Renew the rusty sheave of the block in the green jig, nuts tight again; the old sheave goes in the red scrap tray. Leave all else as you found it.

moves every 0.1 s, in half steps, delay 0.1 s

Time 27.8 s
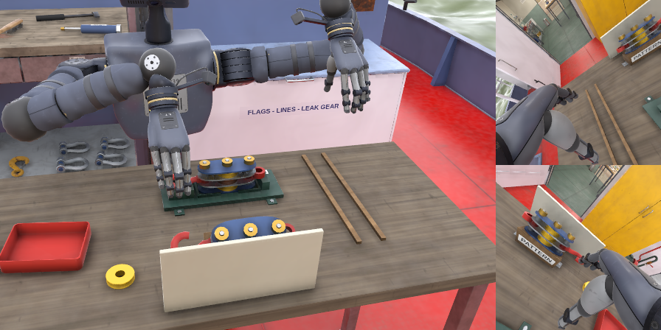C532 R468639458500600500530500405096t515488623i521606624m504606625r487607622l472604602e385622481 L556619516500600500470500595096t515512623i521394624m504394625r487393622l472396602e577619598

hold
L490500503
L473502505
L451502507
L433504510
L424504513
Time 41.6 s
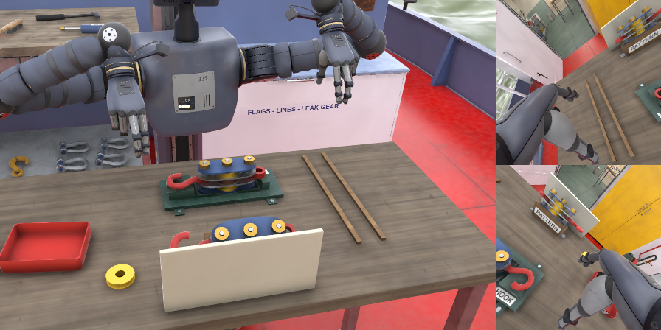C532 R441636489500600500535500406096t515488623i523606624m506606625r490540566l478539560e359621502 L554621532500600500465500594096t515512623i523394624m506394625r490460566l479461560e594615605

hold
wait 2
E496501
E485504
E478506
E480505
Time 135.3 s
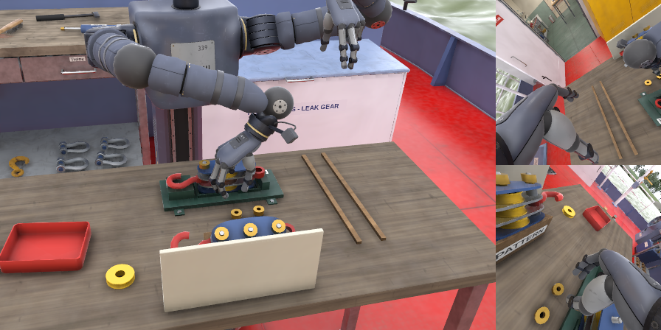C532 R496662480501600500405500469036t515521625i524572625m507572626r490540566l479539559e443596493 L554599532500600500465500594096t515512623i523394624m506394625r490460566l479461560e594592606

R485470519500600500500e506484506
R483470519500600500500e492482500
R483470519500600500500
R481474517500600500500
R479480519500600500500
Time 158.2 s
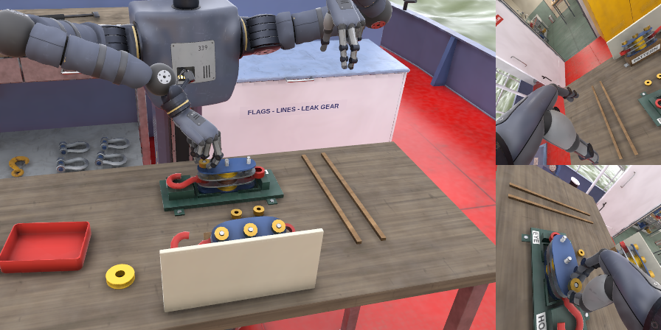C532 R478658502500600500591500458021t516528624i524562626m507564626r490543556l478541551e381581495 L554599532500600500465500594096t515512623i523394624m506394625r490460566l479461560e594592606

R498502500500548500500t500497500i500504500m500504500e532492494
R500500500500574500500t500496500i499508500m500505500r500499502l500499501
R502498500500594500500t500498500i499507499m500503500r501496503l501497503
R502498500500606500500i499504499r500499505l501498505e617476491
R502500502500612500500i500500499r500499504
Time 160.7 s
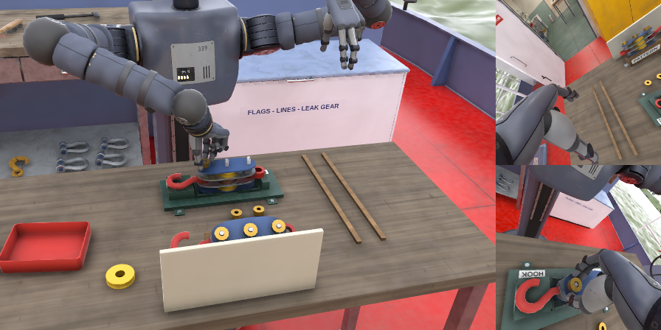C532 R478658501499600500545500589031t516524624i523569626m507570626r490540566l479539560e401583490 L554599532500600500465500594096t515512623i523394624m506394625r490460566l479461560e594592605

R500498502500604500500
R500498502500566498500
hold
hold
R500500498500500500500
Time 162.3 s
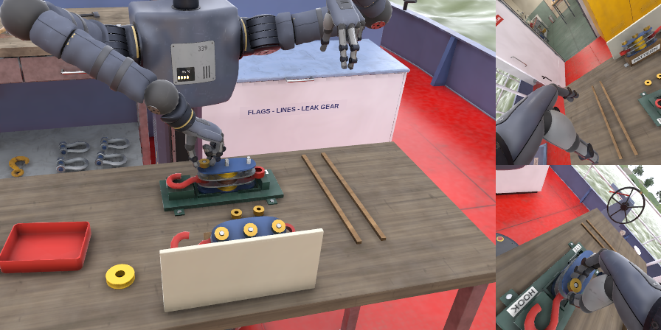C532 R478658502500600500588500548022t515526625i524562626m507563626r490540566l479539560e389572497 L554599532500600500465500594096t515512623i523394624m506394625r490460566l479461560e594592605

Rt501515496i499496498m499494497r500500497
R498500500500482500500t501511497m500495498r500500497l500500497
R500500500500450500500r500500497
R500500500500422500500r500500497l501501498
R500500500500404500500r500500497l501501498
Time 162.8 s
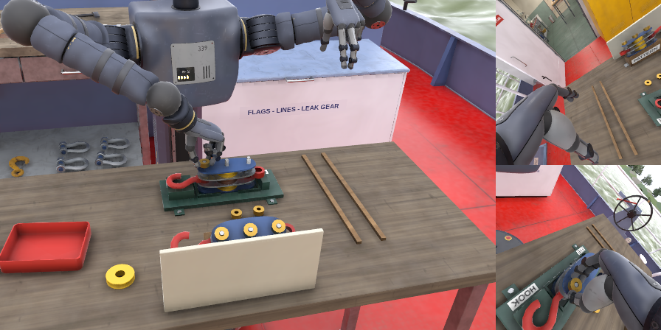C532 R477658502500600500579500562020t515529624i524563625m506563625r490540562l479539557e390576495 L554599532500600500465500594096t515512623i523394624m506394625r490460566l479461560e594592605

R500500502500396500500e578532474
R500500502500394500500i499494498m499494498r500500497l500500498
R500500502500394500500t500512497l500500498
R500500502500394502500t500514497i499493498m500493498r500501498l500500498
R500500500500394502500t500515496m500494498l500501498
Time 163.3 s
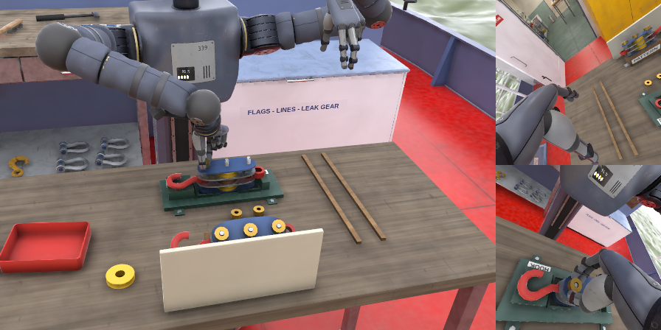C532 R477658502501600500497500600020t516528624i523563625m506562625r491540558l479540553e409585489 L554599532500600500465500594096t515512623i523394624m506394625r490460566l479461560e594592606

R500500500498394500500r499501499e576498510
R498500502498394500500r499501499
R498500502498394500500
R500500502500394502500
R498500500500394502500t499514496r500501499e533484516
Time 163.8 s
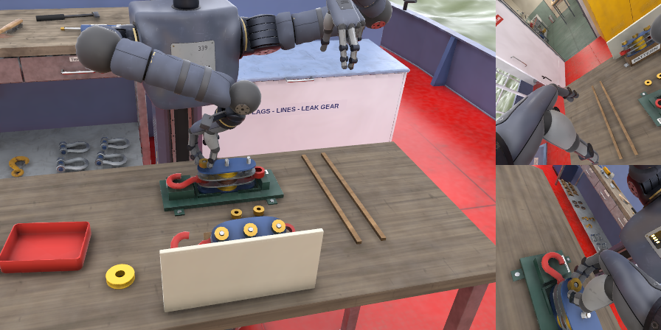C532 R478658502501600500416500554019t516529624i524563625m506563625r490541557l478541552e427586491 L554599532500600500465500594096t515512623i523394624m506394625r490460566l479461560e594592605

R498500500498394500500
R498500502498394500500
R498500502500394500500
R498500500500394500500e484476505
R498500500500394500500
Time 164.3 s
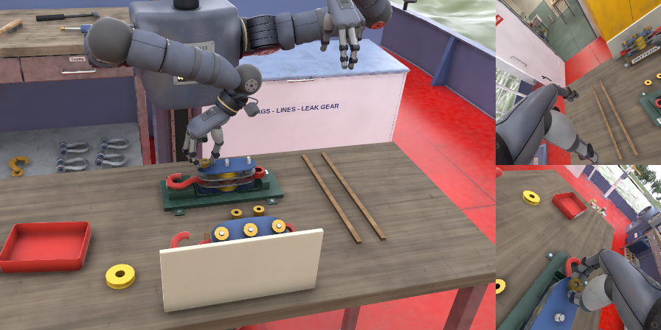C532 R478658502500600500408500460019t516529624i524563625m506563625r490542556l478541551e431582493 L554599532500600500465500594096t515512623i523394624m506394625r490460566l479461560e594592605

R498500500500394500500
R498500500500396500500
R498500500500396498500
R498500500500394500500e410494495
R498500500500394500500
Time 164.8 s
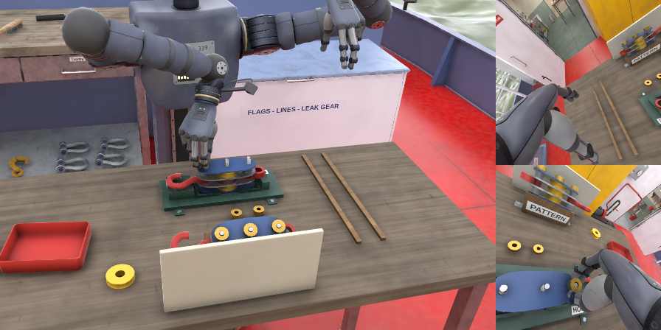C532 R478658502500600500481500402019t515529624i524563625m506563625r490542556l478541551e417578492 L554599532500600500465500594096t515512623i523394624m506394625r490460566l479461560e594592606

R500500500500394500500
R498500500502396500500e382520505
R498500500502400498500
R498500500500408498500e411514517
R498500500500418498500e441494523
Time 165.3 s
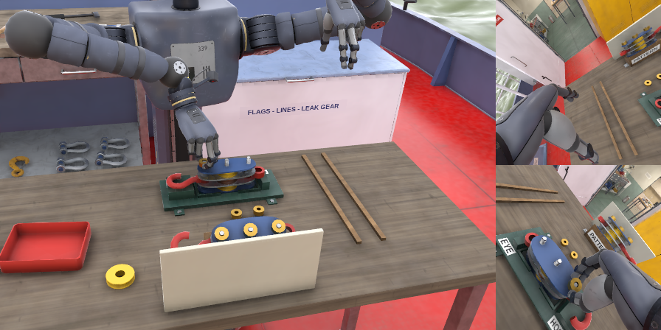C532 R477657502499600500570500429019t515529624i524563625m506563625r490542556l478541551e389581493 L554599532500600500465500594096t515512623i523394624m506394625r490460566l479461560e594592605

R500500500502450500500
R500500500502482500500
hold
hold
R500500500502504498500t499510497i499494498m500495498
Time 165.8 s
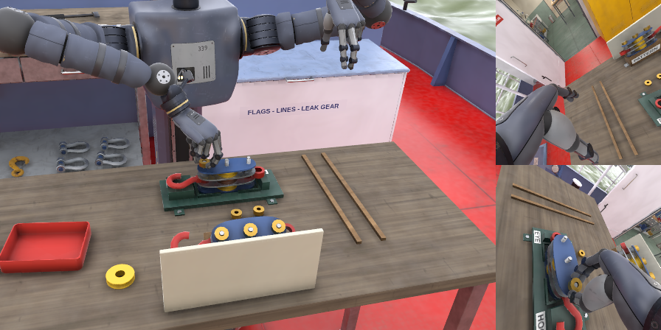C532 R477657502500600500592500461019t515529624i524563625m506563626r490542556l478541551e381580496 L554599532500600500465500594096t515512623i523394624m506394625r490460566l479461560e594592605

R500500500500506500500t500503499i500498499m500498499
R500500500500512500500t500499500i500501500m500501500
R500500500500522500500t500498500i500502500m500502500
R500500500500548500500t500497500i500504500m500503500
R500500500500574500500t500496500i500505500m500504500
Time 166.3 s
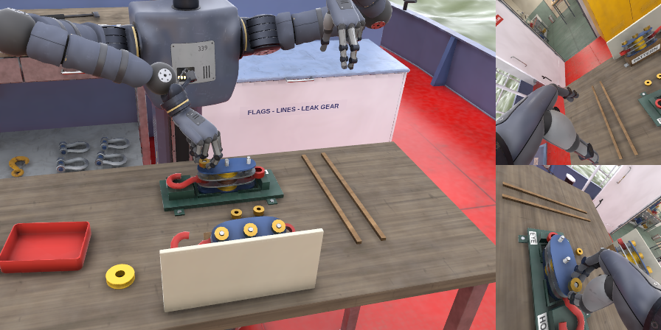C532 R477657502500600500588500452023t515527624i524564625m506565626r490542556l478541551e382580495 L554599532500600500465500594096t515512623i523394624m506394625r490460566l479461560e594592605

R500500500500596500500t500498500e593478485
R502500500500608500500m500503500r500500501l500500501
R502498500500612502500r500500503e628476499
R502500500500612502500r500499503l500498505
R500500500500612502500r500498507l500499504
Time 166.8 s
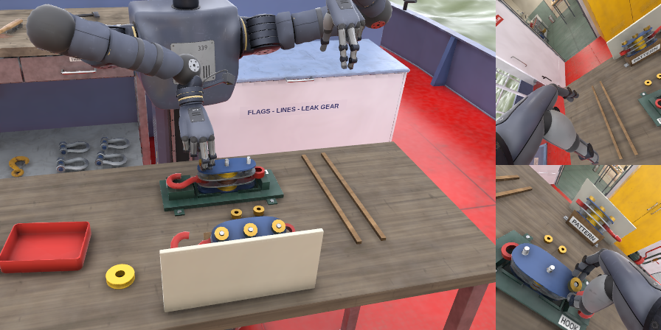C532 R477658502501600501522501402030t514524624i524569625m506570626r490542557l478541552e406576492 L554599532500600500465500594096t515512623i523394624m506394625r490460566l479461560e594592605

R500500500500612502500l500499502e594506509
R500500500500612502500l500500502
R500500502500612500500r500500502
R500500502500612500500r500500502
R500500500500612500500l501500502e528518500
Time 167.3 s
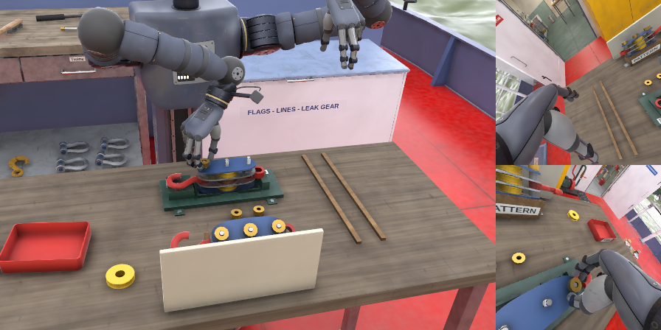C532 R477657502500600500427500431031t514524624i524569625m506570626r490540564l478540557e428579494 L554599532500600500465500594096t515512623i523394624m506394625r490460566l479461560e594592605

R500500498500612500500
R498500498500612500500
R498502500500612500500l500499501
R498502500500610500500e473512488
R498500500500610500500
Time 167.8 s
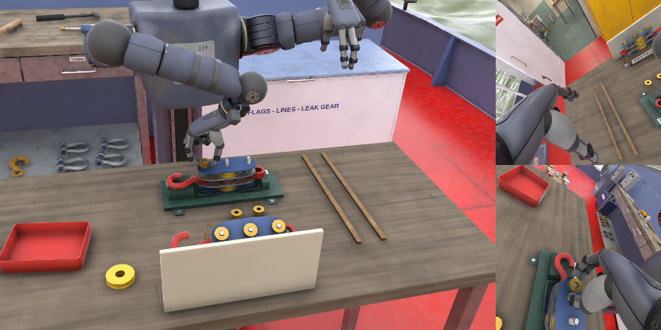C532 R478657502500600499404500528031t514524624i524569625m506570626r490540566l479540559e430584492 L554599532500600500465500594096t515512623i523394624m506394625r490460566l479461560e594592606

R500498500500612498500
R500498500500612498500
R498500500500610500500e422494491
R498500500500610500500
R498500500500612498500
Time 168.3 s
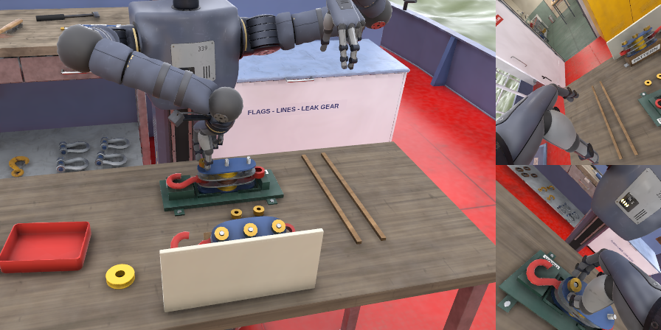C532 R478658502499600500474500597031t514524624i524569625m506570626r490540566l478539559e415585489 L554599532500600500465500594096t515512623i523394624m506394625r490460566l479461560e594592605

R498500502500612498500e405474515
R498498502500610498500
R500498502500608500500
R500500502500602500500e440456535
R500500502500566498500
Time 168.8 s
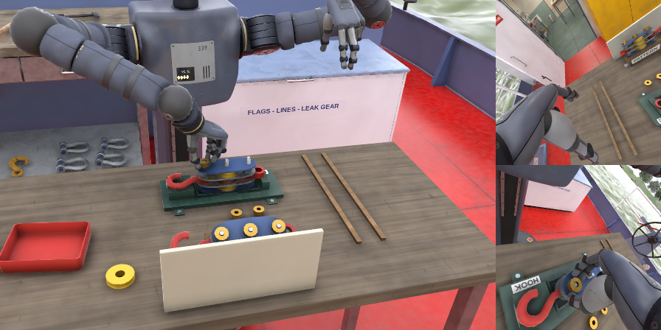C532 R477658501499600500569500572031t514524624i524569625m506570626r490540566l478539559e393577493 L554599532500600500465500594096t515512623i523394624m506394625r490460566l479461560e594592606

R500498502500526498500
hold
hold
Rt501503500i500497500m500496499
Rt501504500i500495500m500494499
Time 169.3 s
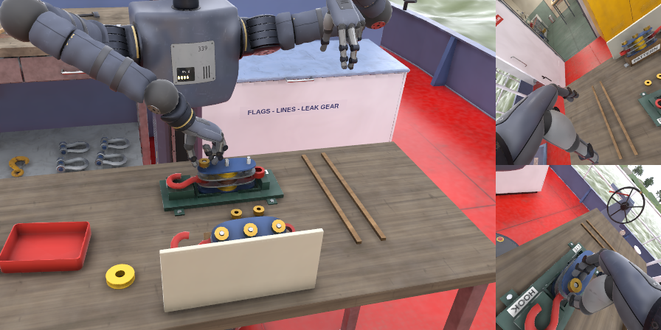C532 R478657502500600501588500548031t514524624i524569625m506570626r490540566l478539559e388573497 L554599532500600500465500594096t515512623i523394624m506394625r490460566l479461560e594592605

Rt500504500i500495500
Rt500499500i500495500m500496500
Ri500495500m500496500
R500500500i500499500m500499500
Rt501506499i499498499m500499499
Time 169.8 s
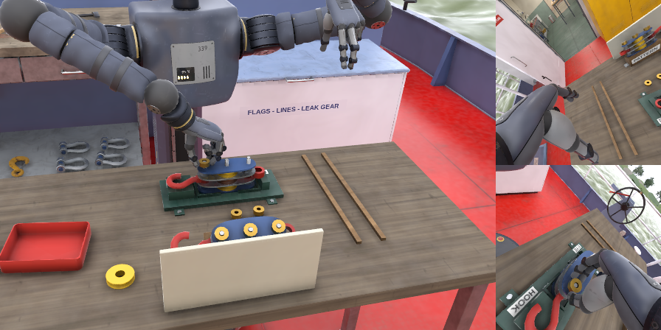C532 R478657502500600501588500548023t515526624i524563626m506564625r490540566l478539559e388573497 L554599532500600500465500594096t515512623i523394624m506394625r490460566l479461560e594592605

Rt501512497i499496498m500497498r500500497l501501498
R498500498500496500500t501515497i499493498m500495498
R500500500500470500500m500494498r500500497l501501497
R500500500498438500500i499492498r500500497
R500500500500414500500r500500497l500500498
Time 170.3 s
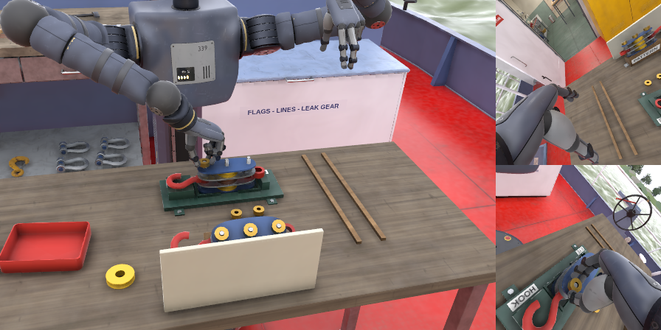C532 R477657502500600500579500561020t515529624i524563625m506563625r490540563l479540557e389575495 L554599532500600500465500594096t515512623i523394624m506394625r490460566l479461560e594592605

R500500500500400500500r500500497l500500498
R500500500500396500500r500500497l500500498
R500500500500394500500
R500502500500394502500r500501497l500501498
R500502502500394502500
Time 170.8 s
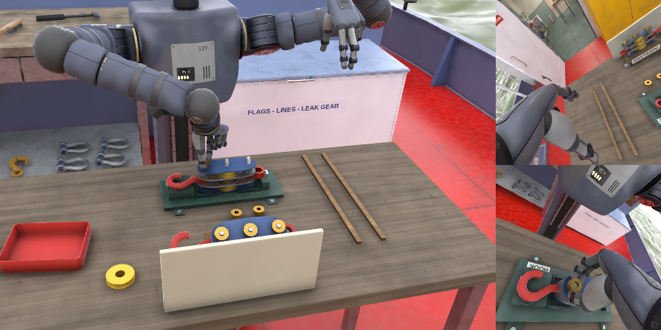C532 R477657501501600500499500600019t515529624i524563625m506563625r490540559l479540554e405586488 L554599532500600500465500594096t515512623i523394624m506394625r490460566l479461560e594592605

R500500502500394500500e582502507
R498500500500394500500r500501499l500501498
R498500500498394502500
R500500500498394502500
R500500500498394500500r499502499e539486514
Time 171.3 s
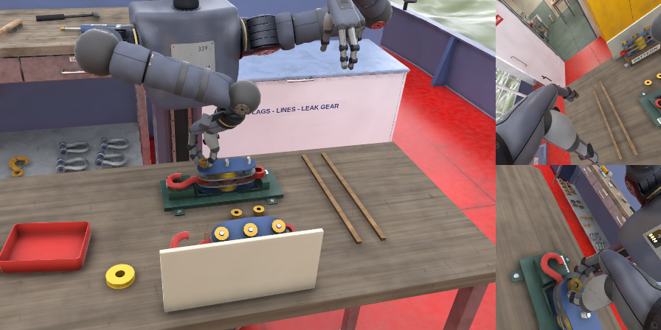C532 R477657502500600500417500555019t516529624i524563625m506562625r490541557l478542551e425587490 L554599532500600500465500594096t515512623i523394624m506394625r490460566l479461560e594592605

R500500500500394500500
R500500500500394500500e519460521
R500502500500396500500e509452523
R500500502500396500500
R500500500500394500500
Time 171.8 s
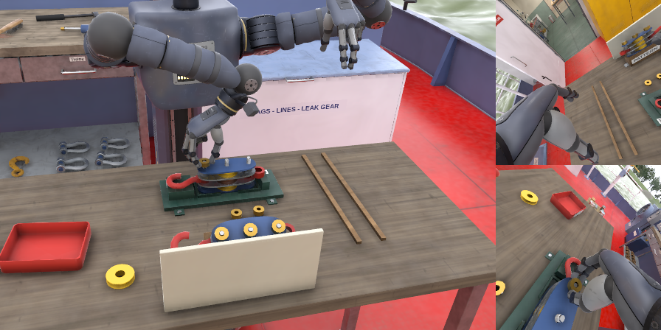C532 R477657502500600500407500462019t516529624i524563625m506562625r490543556l478542551e431580494 L554599532500600500465500594096t515512623i523394624m506394625r490460566l479461560e594592605

R500502500500394500500
R498502500500394500500e450480497
R500500500500396500500
R500502500500396500500
R498502500500394500500t499512496e401516484
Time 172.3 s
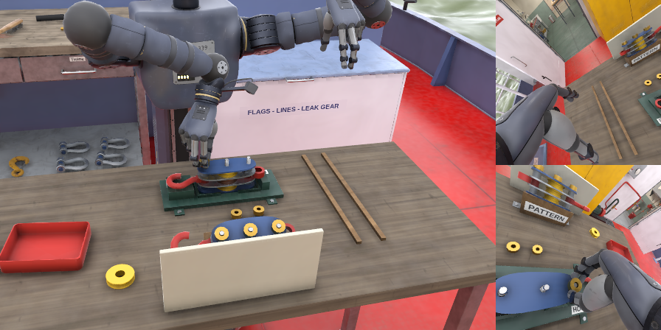C532 R478657502500600500480500402019t515529624i524563626m506563625r490543556l478542551e420575494 L554599532500600500465500594096t515512623i523394624m506394625r490460566l479461560e594592605

R498502500500394500500
R498502500500396500500
R498500500502396500500
R498502500502400500500e393522516
R498502500502404498500e417510521
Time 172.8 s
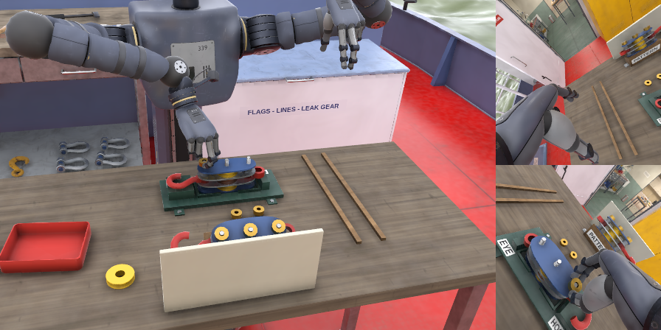C532 R477657502499600500569501428019t514529624i524563625m506563625r490543556l478542551e392580492 L554599532500600500465500594096t515512623i523394624m506394625r490460566l479461560e594592606

R498498500500432498500
R500496498500470498500
R500494498t503512497
R500492498
R500492500t502508499i499495499m500496499
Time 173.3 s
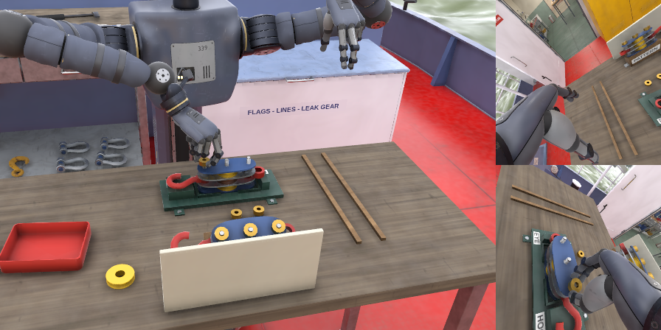C532 R477656502500600500592500461019t514529624i524563625m506563625r490543556l478542551e380581495 L554599532500600500465500594096t515512623i523394624m506394625r490460566l479461560e594592605

Rt501508498i499495498
hold
hold
R500498500
R498492500
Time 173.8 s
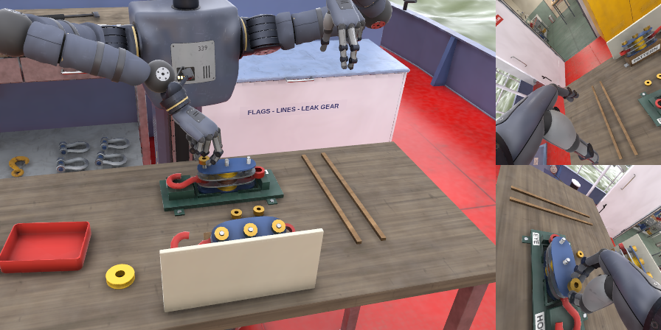C532 R478656502500600500592500460020t515528624i524563625m507563625r490543556l478542551e380581496 L554599532500600500465500594096t515512623i523394624m506394625r490460566l479461560e594592605

R500484498500502500500
R503478488500518500500
R505476476500538500500
R510486459500564500500
R515498445500584500500e569476490
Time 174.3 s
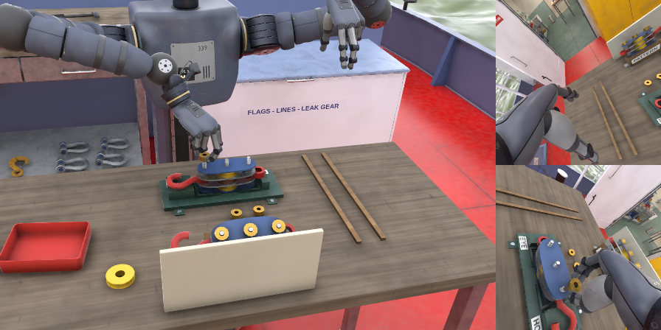C532 R478651498500600500583500443020t514528624i524563625m507563625r490543556l478542551e381578496 L554599532500600500465500594096t515512623i523394624m506394625r490460566l479461560e594592605

R518506439500594500500t502509498
R517508441500598502500t502511497i499494498m499496498
R515522449500598502500t502512497i498493498
R513534455498598500500t502513497m499495498
R510546461498598500500i499492498e607522492
